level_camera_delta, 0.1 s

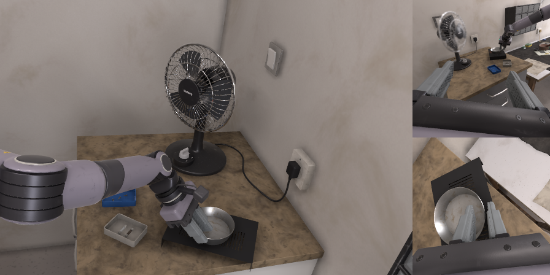R 77 623 629, 61 79 -2, -33 22 -92, 24. L -553 422 944, 98 7 -21, -22 31 -93, 94. Camera 692, 7 50 86, 99 -13 0

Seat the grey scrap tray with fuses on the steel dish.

R491479500500500500500 L500500500
